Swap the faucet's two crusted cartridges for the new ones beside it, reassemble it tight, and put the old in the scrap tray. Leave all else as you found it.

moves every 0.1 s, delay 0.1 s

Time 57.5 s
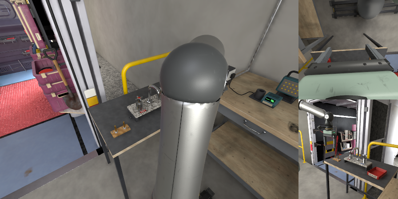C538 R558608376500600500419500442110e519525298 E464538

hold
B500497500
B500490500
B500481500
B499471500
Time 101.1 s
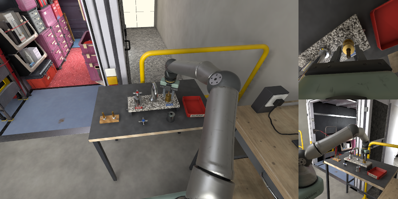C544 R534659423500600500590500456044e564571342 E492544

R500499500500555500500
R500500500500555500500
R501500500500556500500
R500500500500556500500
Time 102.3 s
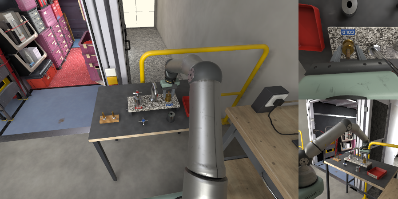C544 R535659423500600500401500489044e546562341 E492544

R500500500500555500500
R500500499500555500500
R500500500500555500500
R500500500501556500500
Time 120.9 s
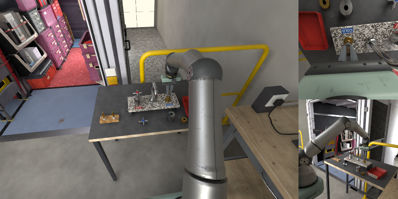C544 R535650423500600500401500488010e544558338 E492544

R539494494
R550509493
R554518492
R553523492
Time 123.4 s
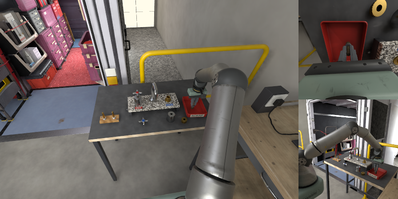C544 R577671416500600500401500487019e566567339 E492544

hold
R500504500
R500511500
R500512500
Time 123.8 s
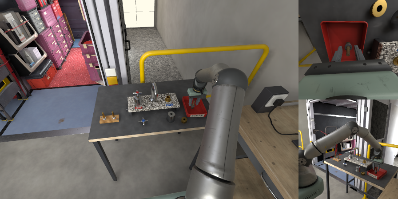C544 R577672416500600500401500487038e566567339 E492544

hold
hold
R500500500
hold
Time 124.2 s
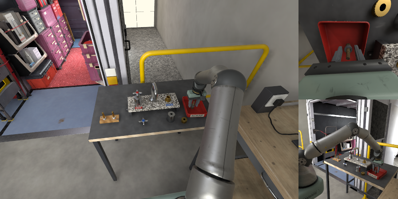C544 R577675416500600500401500487038e566569340 E492544

R500500500500500500462
hold
hold
hold
R499493500
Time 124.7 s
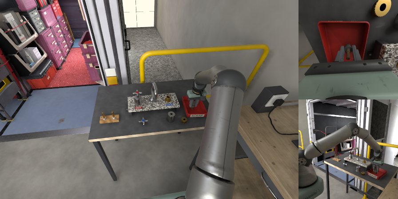C544 R577675416500600500401500487024e566569340 E492544

R500479500
R500465500
R499456500
R495448499
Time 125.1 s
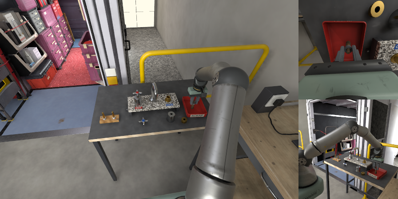C544 R577666416500600500401500487024e565564338 E492544

R489443498
R479443496
R469448495
R459455493
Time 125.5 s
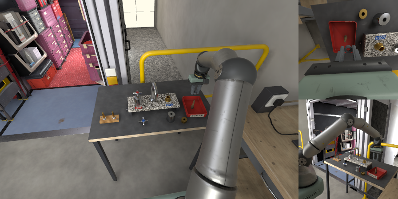C544 R572642415500600501401500487024e560553331 E492544

R451463491
R446471491
R443477490e479487489
R441483490e480490491
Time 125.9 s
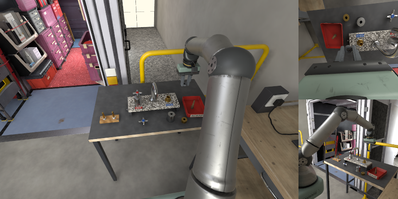C544 R551625412500600500401500487024e550543324 E492544

R440488489
R439492490
R438495490
R438498489
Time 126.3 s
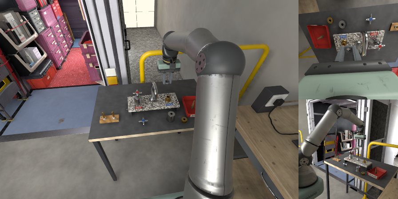C544 R524618407500600500401500487024e540539320 E492544

R438500489
R438502490
R438505490
R439509489
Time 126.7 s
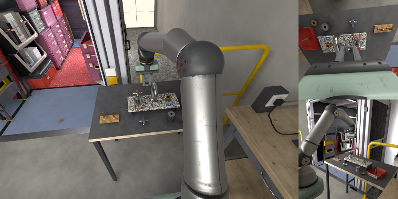C544 R496618403500600500401500487024e529539321 E492544

R440514490
R442519490
R444526490
R449534491
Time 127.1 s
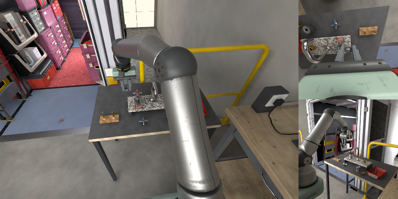C544 R469624398501600500401501487024e516544324 E492544

R455542493
R465549494e480524515
R476553496
R487548498
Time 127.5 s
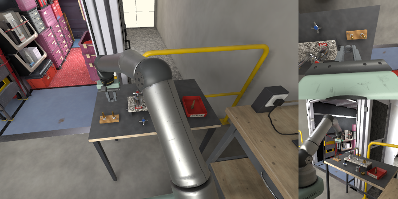C544 R449643395501600500401501487024e505554330 E492544

R493536499
R498521500
R500508500
hold
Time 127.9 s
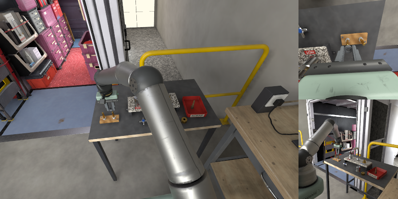C544 R445659394500600500401500487024e500562333 E492544

hold
hold
hold
R502509499
R503519498
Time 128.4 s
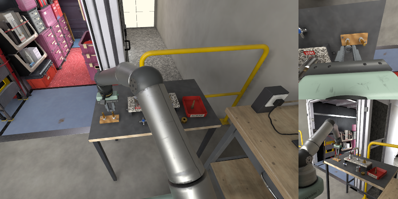C544 R445659394500600500401500487024e500562334 E492544

R502528499
R500531500
R500529500
R500521500
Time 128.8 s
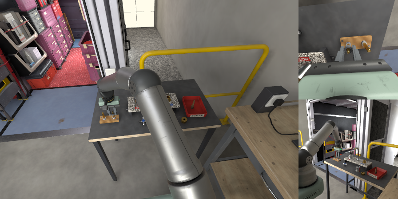C544 R446671393500600500401500487024e499566336 E492544

R500510500
R500503500
hold
hold
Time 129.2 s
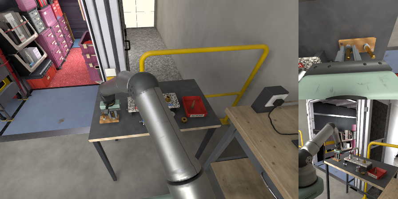C544 R446676394500600500401500487024e498569337 E492544

R500501500500500500514
hold
hold
hold
R500496500
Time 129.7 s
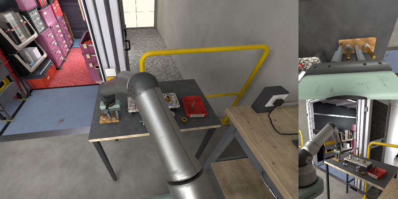C544 R446676394500600500401500487038e498569337 E492544

R500488500
R500487499
R500493500
hold
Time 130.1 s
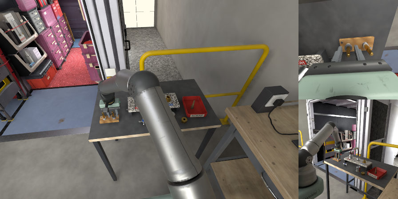C544 R446673394500600500401500487038e498567336 E492544

hold
hold
R500500500500500500462
hold
